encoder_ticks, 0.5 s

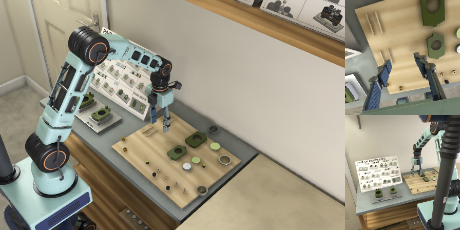R joints 5 27 6 104 -3 50 2, 509 1 102, -1 0 -100, 2 -100 0, 63. Torso joints 352. Base. Camera -271 -859 1147, 53 54 -65, 72 -69 2
2101,2353,2116,3229,2010,2616,2068,63,352,0,0,2048

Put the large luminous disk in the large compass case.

2210,2482,2113,3027,1995,2688,1960,63,352,0,0,2048
